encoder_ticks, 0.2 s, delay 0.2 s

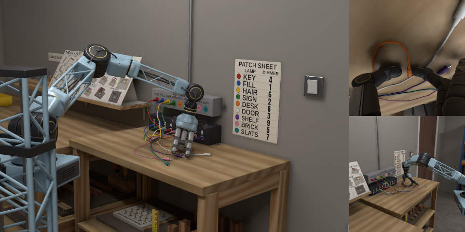R joints -6 61 -63 85 53 83 94, 680 -322 5, -16 19 -97, -92 -38 8, 22, tips 0 -24 157, 30 125 157, 0 22 160, -30 125 157. Torso joints 410. Base. Camera -1297 -1089 573, 91 37 -19, 38 -93 1
1976,2743,1330,3016,2648,2992,3116,22,0,-24,157,30,125,157,0,22,160,-30,125,157,410,0,0,2048

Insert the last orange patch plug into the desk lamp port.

1976,2746,1331,3015,2645,2992,3117,14,0,-21,158,30,125,157,0,17,160,-30,125,157,409,0,0,2048
